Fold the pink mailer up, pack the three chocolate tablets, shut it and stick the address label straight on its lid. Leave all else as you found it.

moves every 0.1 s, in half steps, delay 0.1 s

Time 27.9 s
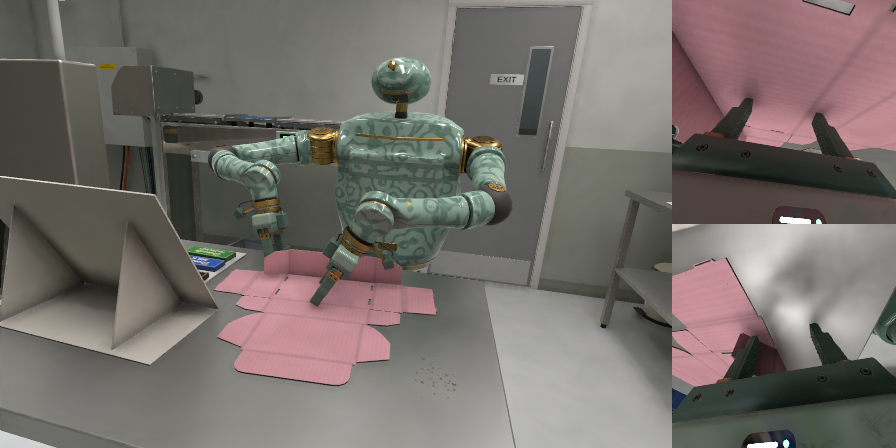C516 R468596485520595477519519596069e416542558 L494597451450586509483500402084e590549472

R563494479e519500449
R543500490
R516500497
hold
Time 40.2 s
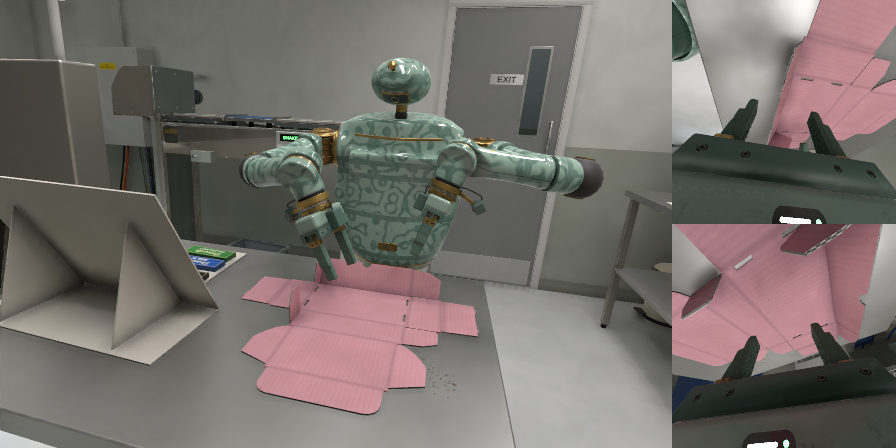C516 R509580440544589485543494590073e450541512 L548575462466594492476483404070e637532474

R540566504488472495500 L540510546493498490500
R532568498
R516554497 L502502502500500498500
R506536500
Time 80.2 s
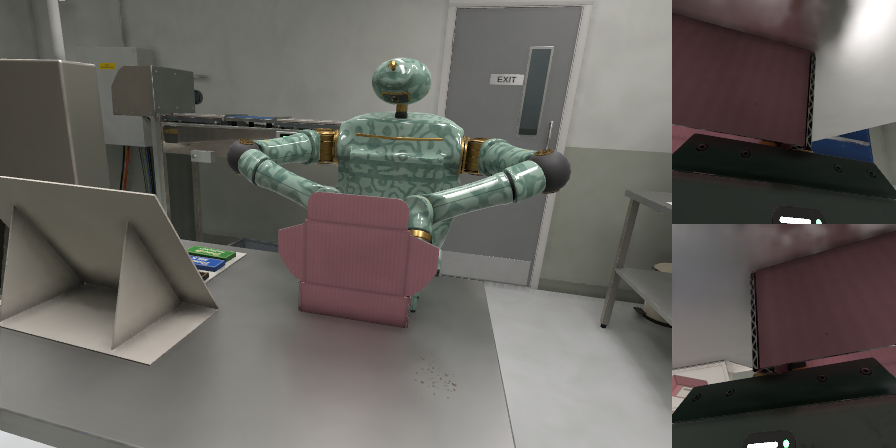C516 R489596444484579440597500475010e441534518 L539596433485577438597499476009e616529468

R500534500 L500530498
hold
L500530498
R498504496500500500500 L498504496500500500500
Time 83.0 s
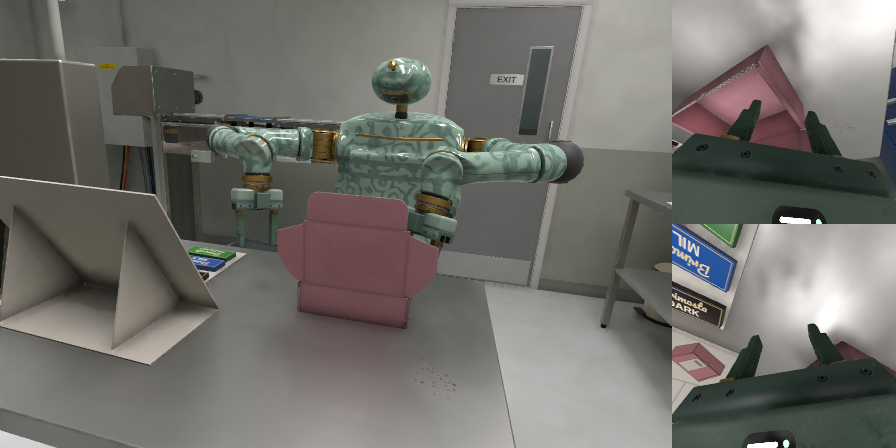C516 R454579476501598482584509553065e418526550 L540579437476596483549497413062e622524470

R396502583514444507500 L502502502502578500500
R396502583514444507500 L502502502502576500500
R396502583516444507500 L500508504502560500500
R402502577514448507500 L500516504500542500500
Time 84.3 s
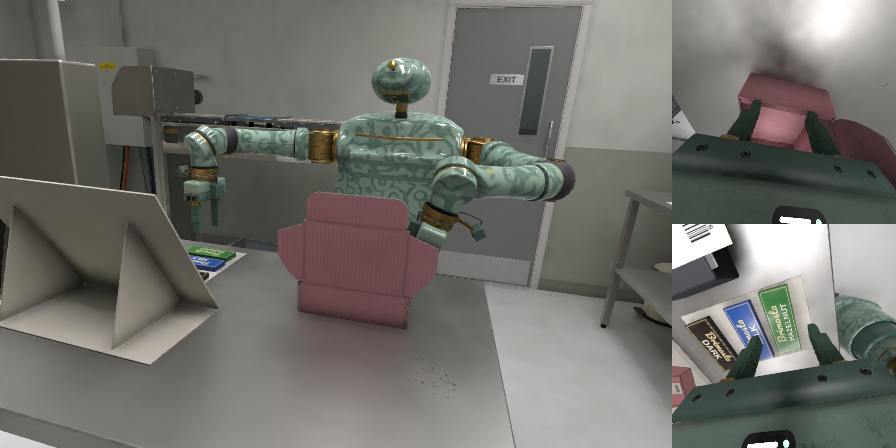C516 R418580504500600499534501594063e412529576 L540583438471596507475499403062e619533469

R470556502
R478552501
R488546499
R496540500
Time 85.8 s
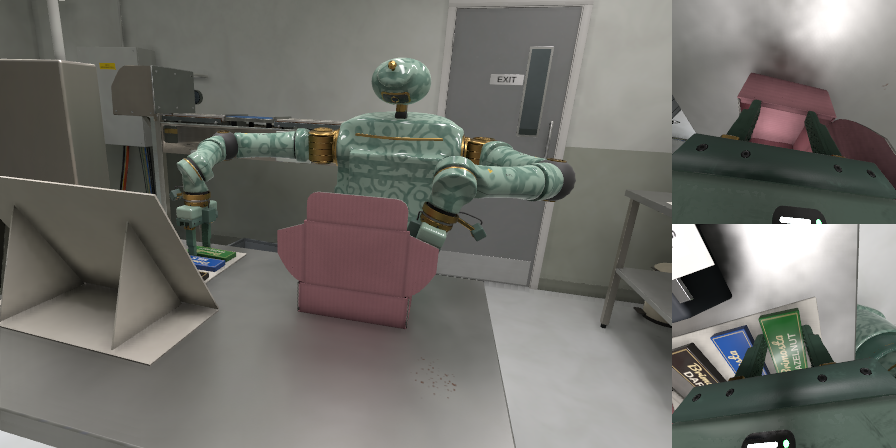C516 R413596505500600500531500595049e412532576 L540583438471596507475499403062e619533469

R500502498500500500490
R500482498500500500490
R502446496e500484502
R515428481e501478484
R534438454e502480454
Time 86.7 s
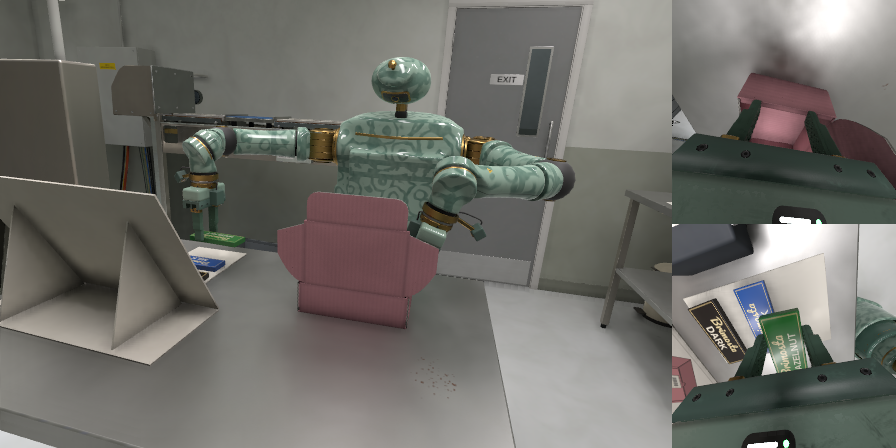C516 R423581491500600501531500595049e414528563 L540583438471596507475499403062e619533469

R583480402
R587484408498496500500
R594490423e546482418
R601494435
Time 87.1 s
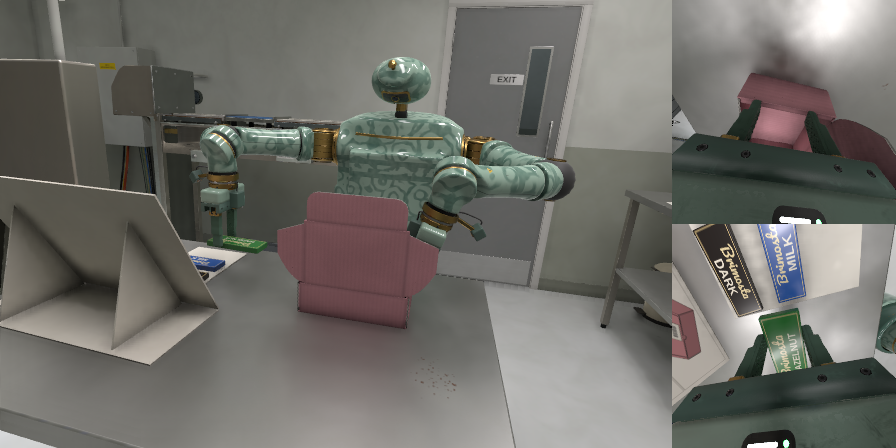C516 R441577471499600501528499596049e422525541 L540583438471596507475500403062e619533469

R607496447498498498500
R610500456
R612502460
R614504462500498500500
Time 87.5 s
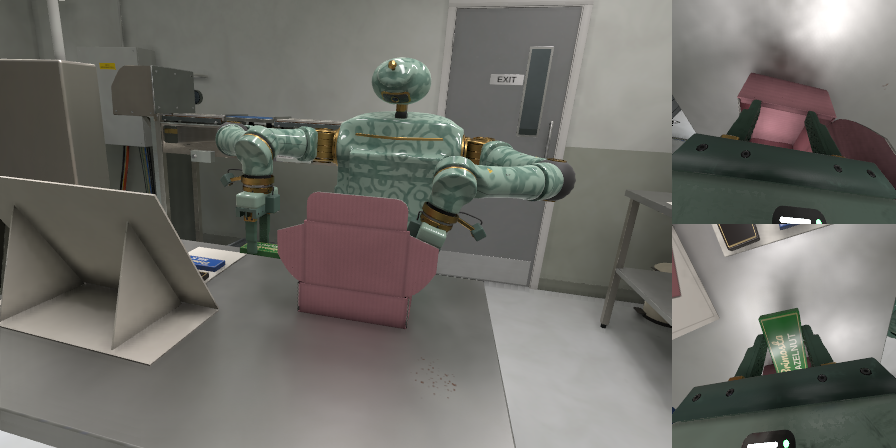C516 R463576460500600500527500596049e433523526 L540583438471596507475499403062e619533469

R614504462
R614502462
R614502462500498498500
R614504464498496498500
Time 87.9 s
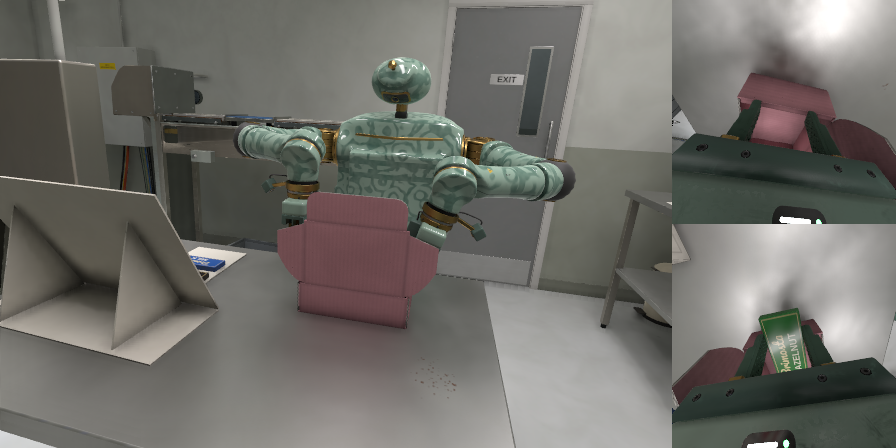C516 R488577452499600501526499596049e449522512 L540583438471596507475499403062e619533469

R596518469
R561540479
R529562487
R508574492
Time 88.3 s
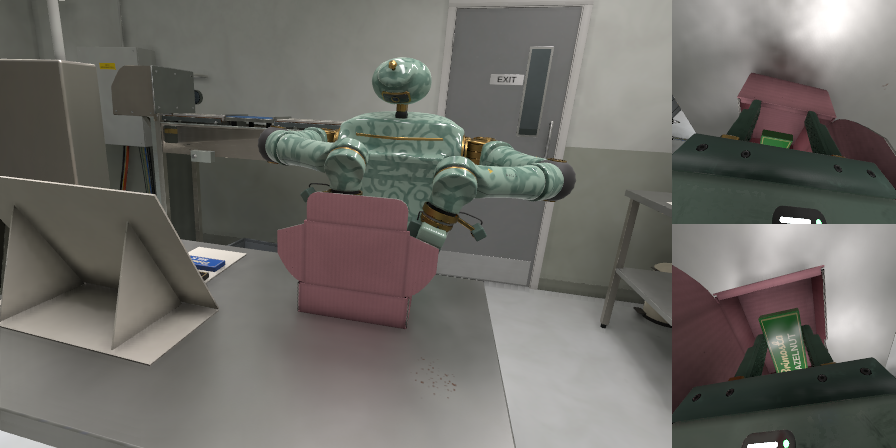C516 R507581446499600500525500597049e465525504 L540583438471595507475499403062e619533469

R500574496500500500500
R498562498
R498542500
hold
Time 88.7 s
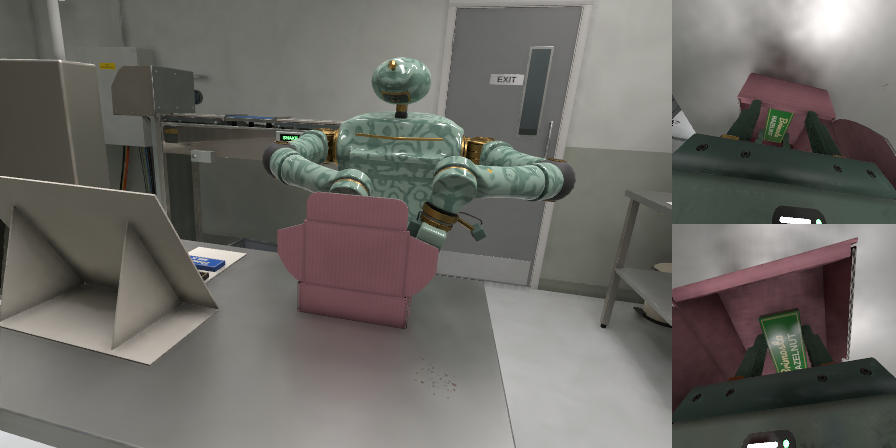C516 R509595446499600501525500597049e467534504 L540583438471596507475500403062e619533469

hold
R498510500500500500516
hold
hold
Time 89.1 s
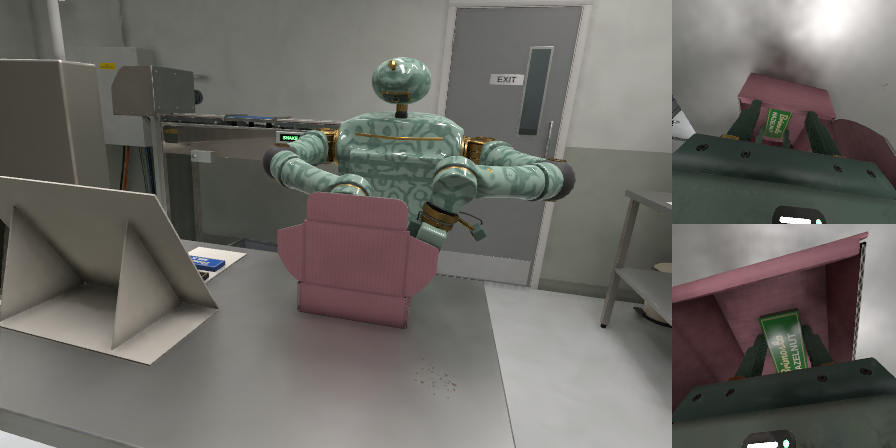C516 R509596446499600500525500597051e467534504 L540582438471595507475499403062e619533469

R498502498
hold
hold
R500494498
R500462498
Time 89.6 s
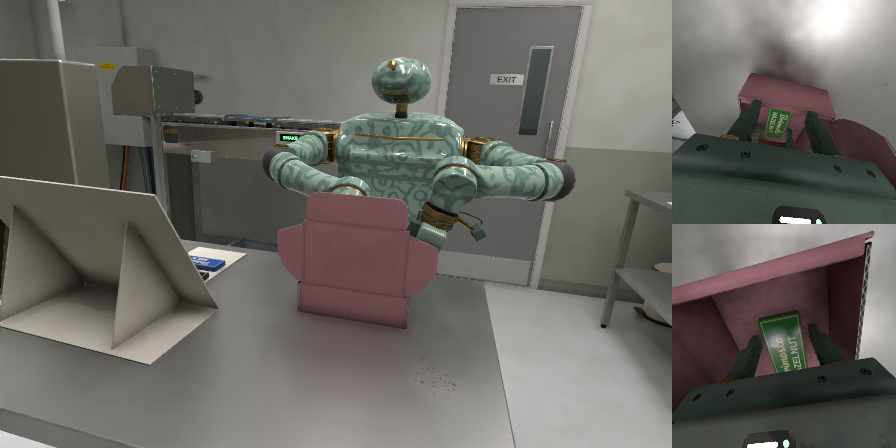C516 R509598446499600500525500597065e466535504 L540582438471596507475499403062e619533469

R500426500e494450502
R498412502e492440504
R488418505
R453442516
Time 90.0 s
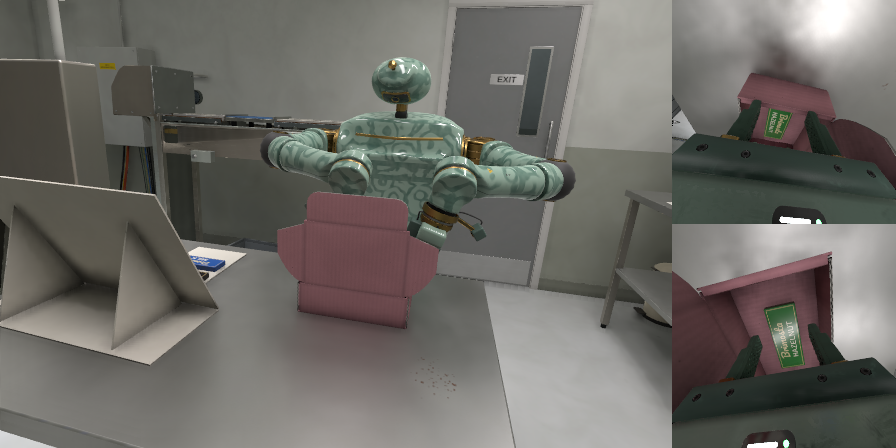C516 R508583446499600500525501597065e465527504 L540582438471595507475499403062e619533469

R419468526
R396486533
R388492536
R388496540502502500500
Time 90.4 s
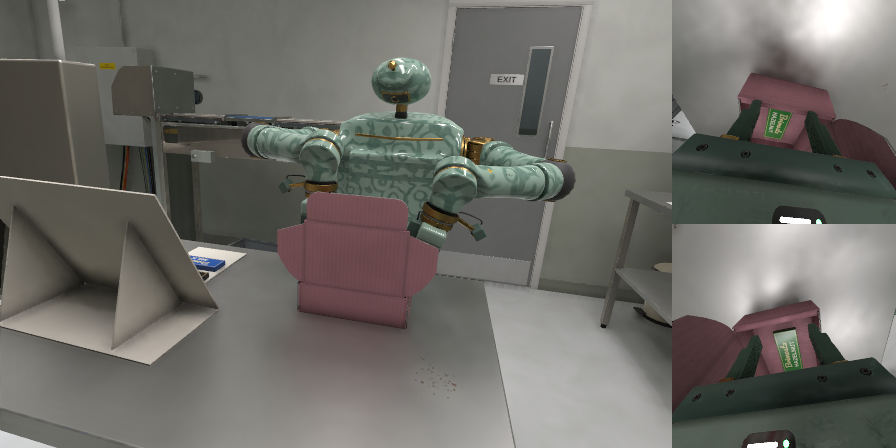C516 R491576452500600500525501597065e452522510 L540582438471596507475500403062e619533469

R388500544
R387504546
R389508548
R389510548
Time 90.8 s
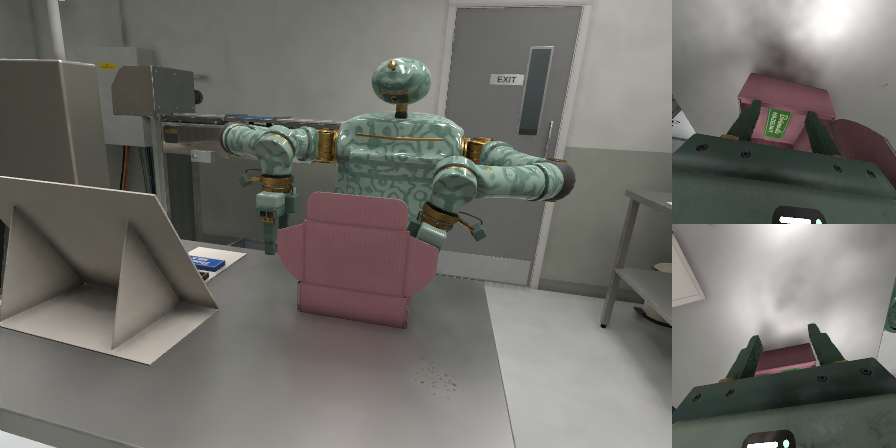C516 R468576462500600500526500597065e435522524 L540582438471596507475499403062e619533469

R389508548502502500500
R389508548
R391508549
R391506549
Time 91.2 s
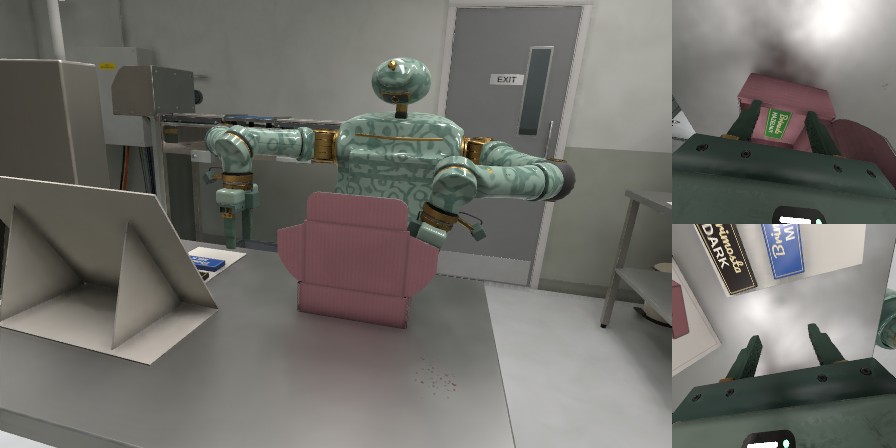C516 R445577472500600500526500596065e423525539 L540583438471596507475499403062e619533469

R391506549
R391508549
R400508545500502502500
R436504529
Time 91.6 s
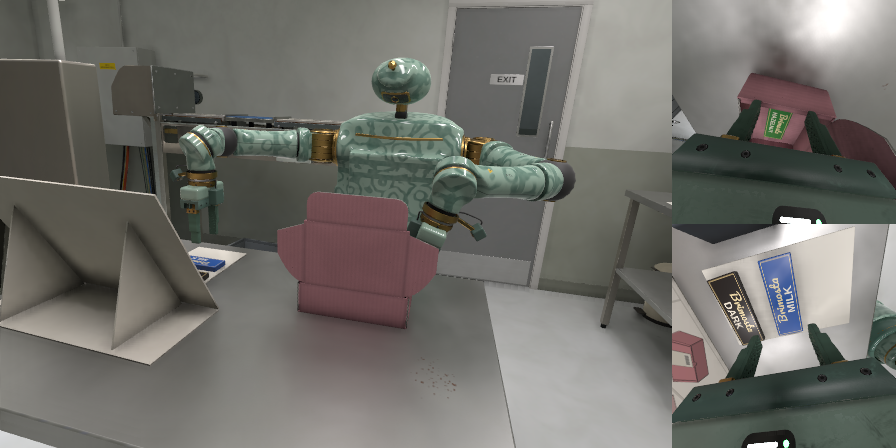C516 R422578483500600500527500596065e416527554 L540583438471596507475499403062e619533469

hold
R500500498502500500500
hold
hold
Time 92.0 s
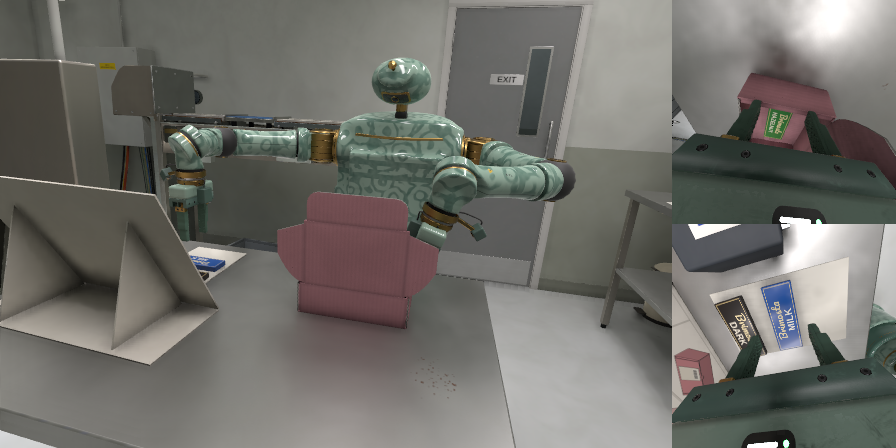C516 R416579486500600500527500596065e415528558 L540582438471596507475499403062e619533469

R500530498e500502500
R502558496
R504566496
R502558498
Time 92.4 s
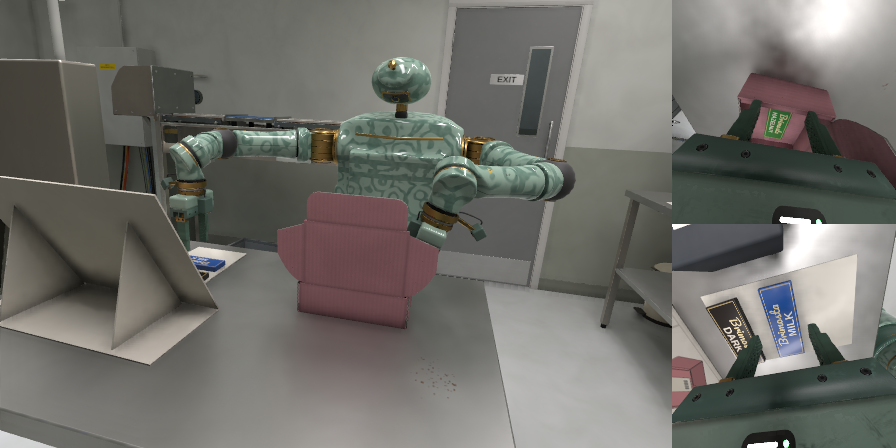C516 R417586485500600501527499596065e415529558 L540583438471596507475499403062e619533469

R502548498
R500540498
R500524498
hold
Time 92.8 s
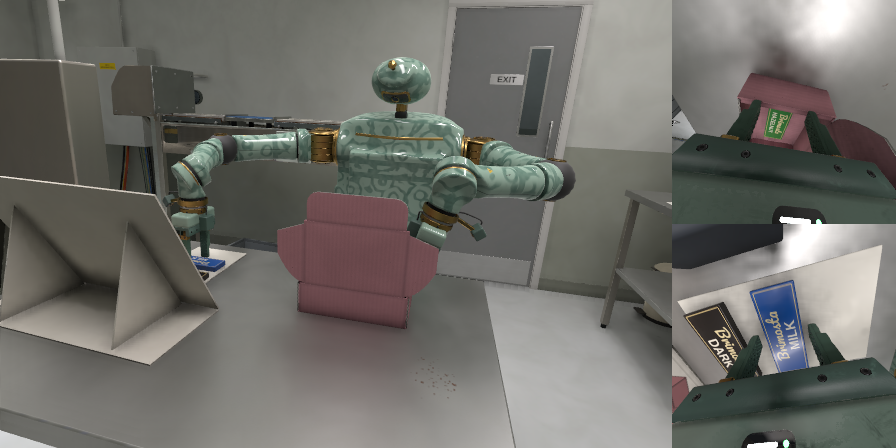C516 R417596485500600501527499596065e415533557 L540583438471596507475499403062e619533469

hold
hold
R500500498500500500460
R500500498500500500460
R500502498500500500460
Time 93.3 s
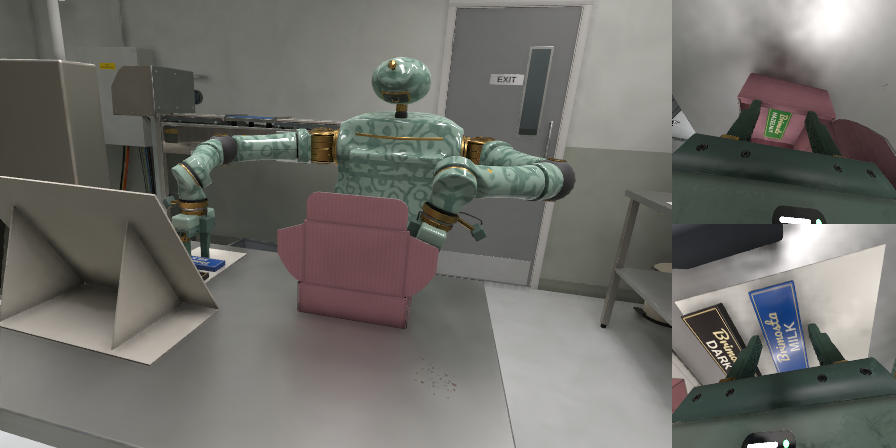C516 R417596485500600500527500596054e415534557 L540583438471596507475499403062e619533469

R500502498500500500490
R500482498500500500490
R502446496500500500490
R519428487
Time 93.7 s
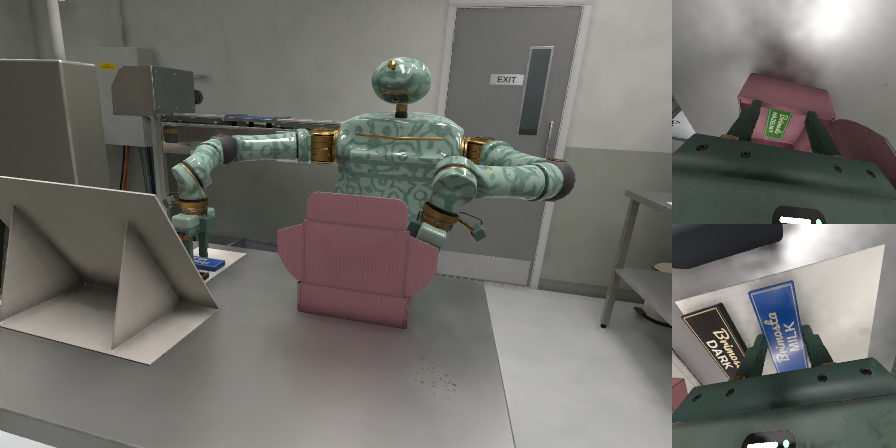C516 R417595485500600500527500596049e415533557 L540583438471596507475499403062e619533469

R546436470
R575454452502498500500
R595468441
R605476435
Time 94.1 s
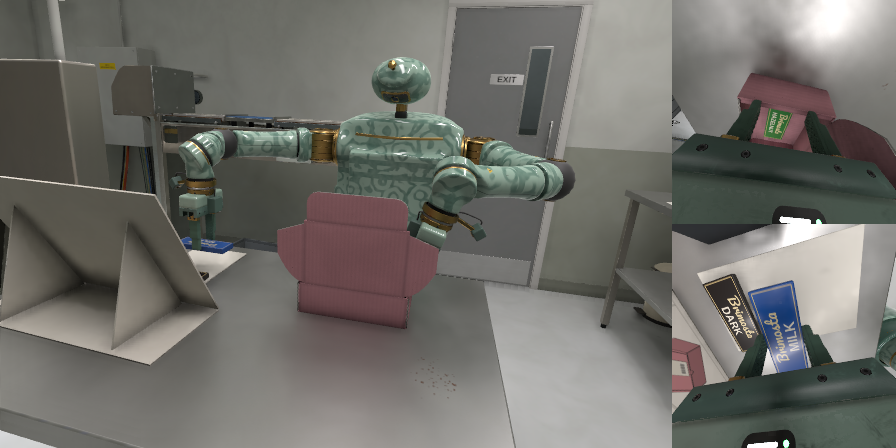C516 R426582480500600500527500596049e417529552 L540583438471596507475499403062e619533469

R610478434e540480424
R609482438e546478424
R609486443e550480430
R611492450498498498500
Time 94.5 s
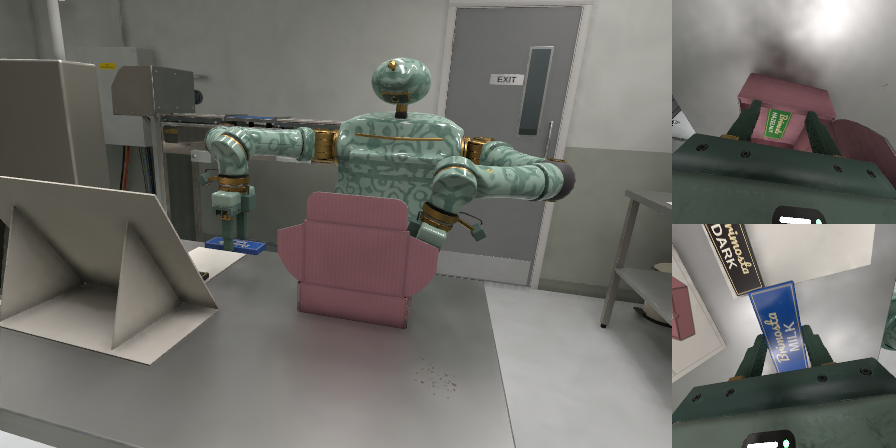C516 R449577467499600501526499596049e426524535 L540583438471596507475499403062e619533469

R612498456
R614502460500498500500
R614502462
R612504464
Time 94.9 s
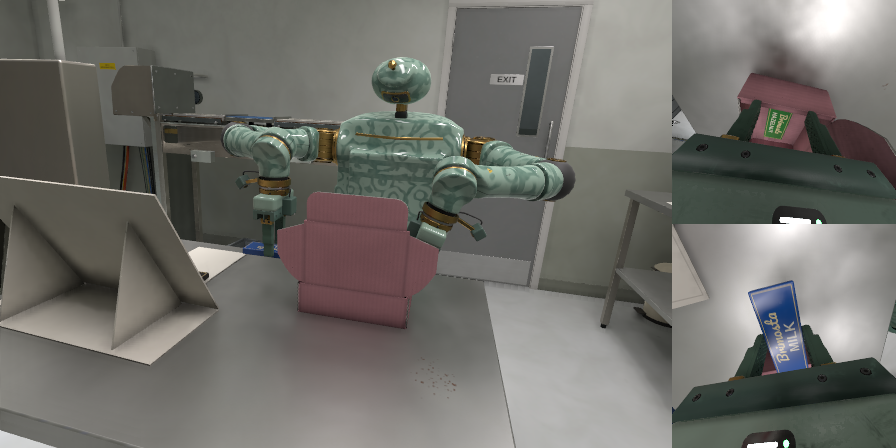C516 R473576457500600501525499597049e438522521 L540583438471596507475499403062e619533469

R612502464
R612502462
R614502462
R604512465
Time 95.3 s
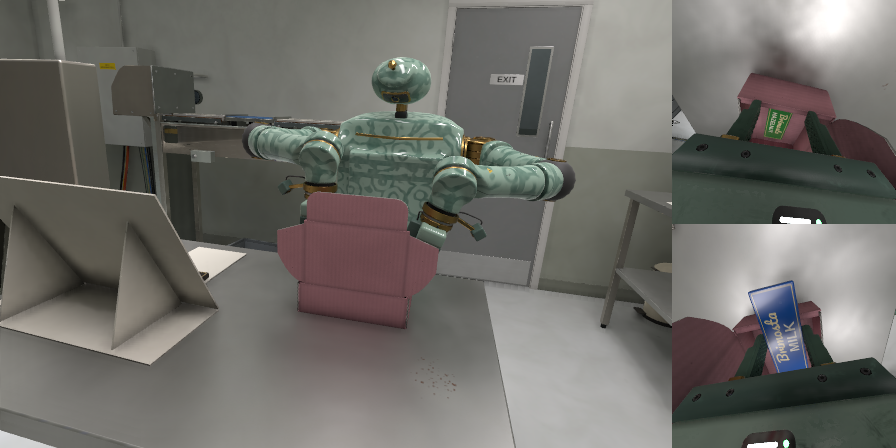C516 R497577450499600501525499597049e456522509 L540583438471596507475499403062e619533469

R586522470
R557542479498498498500
R525564487
R502572494
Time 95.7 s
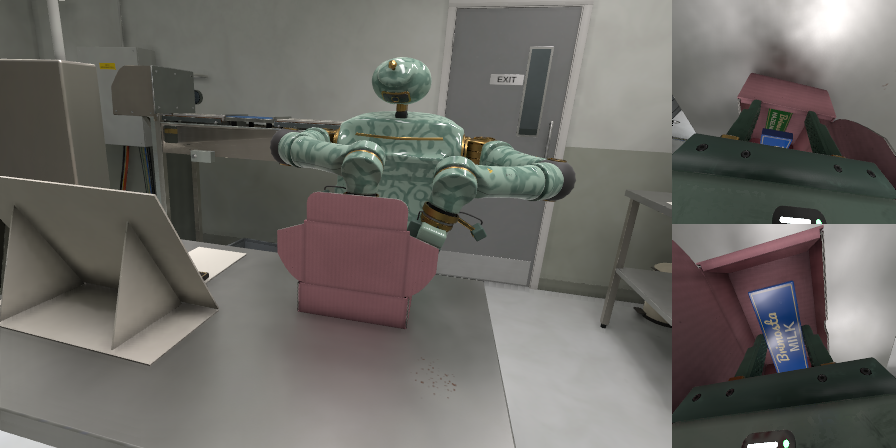C516 R515581444499600501525499597049e473525502 L540582438471595507475499403062e619533469

R496562498
R496542500
hold
hold
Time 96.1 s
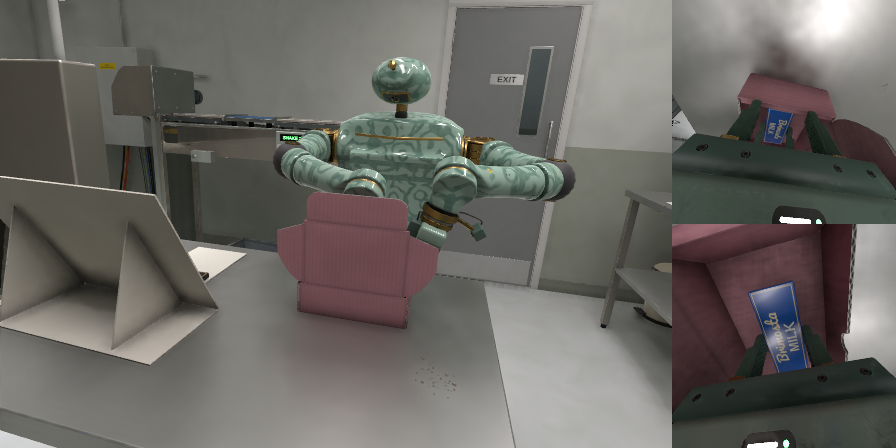C516 R516593444500600500524500597049e473533502 L540583438471596507475499403062e619533469

R498508498502500500516
hold
R498510498500500500500
hold
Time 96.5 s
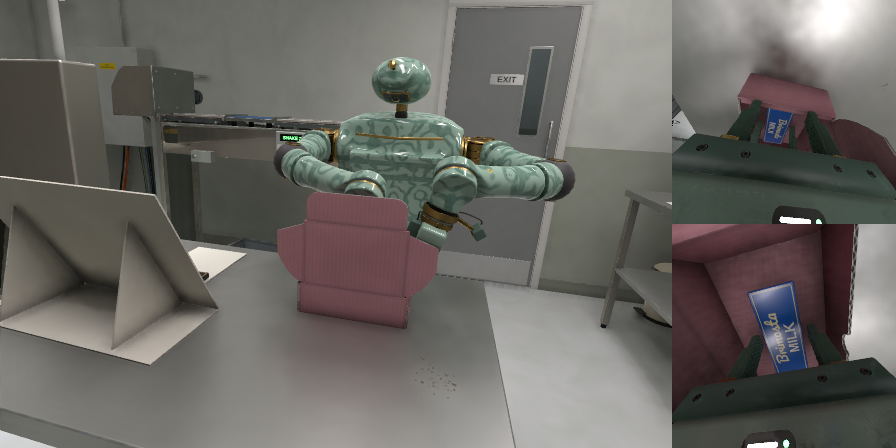C516 R516594444500600501524499597065e474533502 L540582438471596507475499403062e619533469

R498500500
hold
R498494498
R500462500e498470498
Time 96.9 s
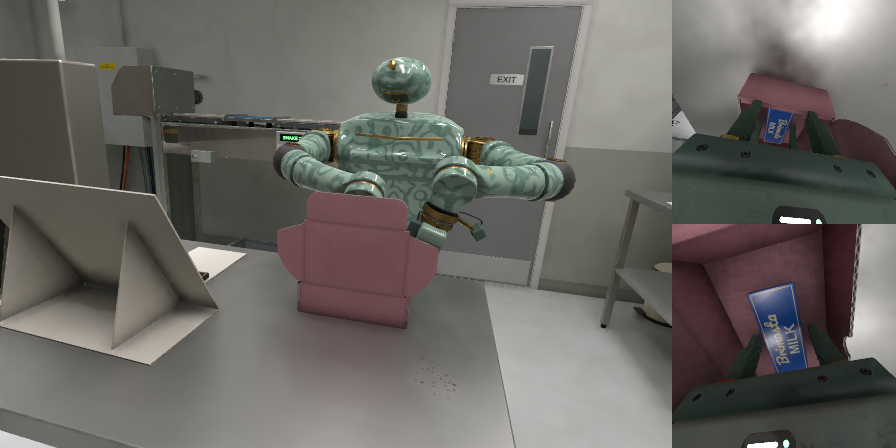C516 R516595444500600500524500597065e473533502 L540582438471596507475499403062e619533469

R498428502
R486418505
R467432510
R433458521
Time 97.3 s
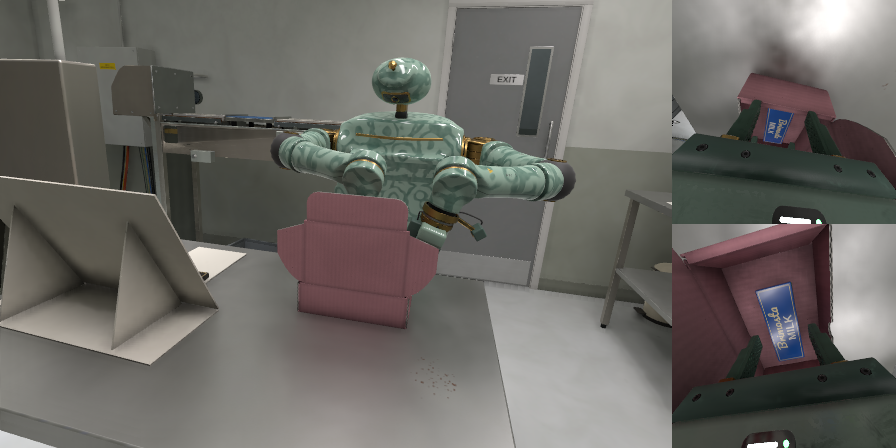C516 R515582445500600500524500597065e471525502 L540582438471595507475499403062e619533469

R402480529
R386492534
R384496534
R382498530
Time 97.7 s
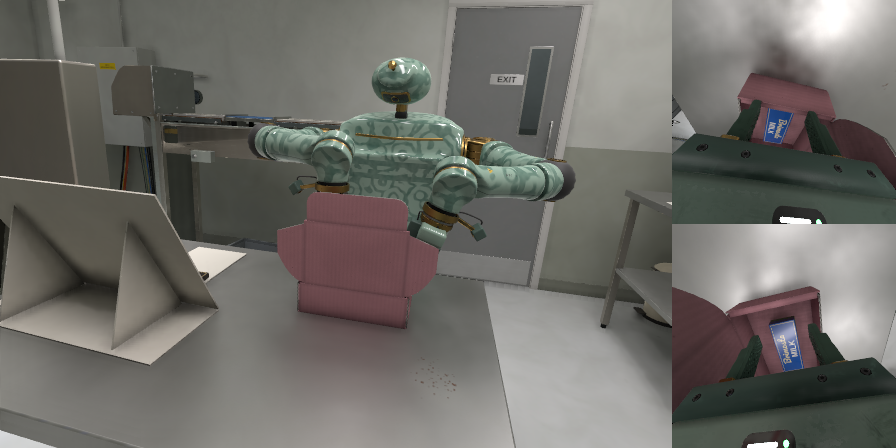C516 R497576450500600499524501597065e454522509 L540582438471596507475499403062e619533469

R381502526502498500500
R379506522
R381508518
R381508516
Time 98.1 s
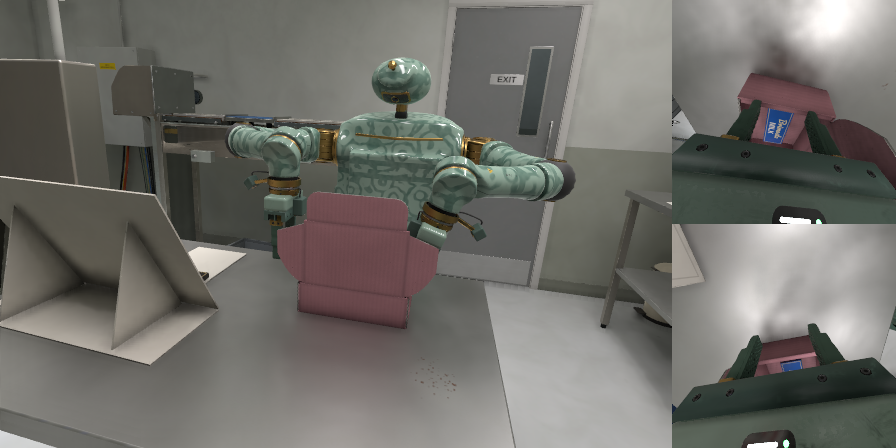C516 R472576456500600500523500597065e438523520 L540582438471596507475499403062e619533469

R379506516
R379506516e466502540
R381508516e472504535
R383508516500498502500
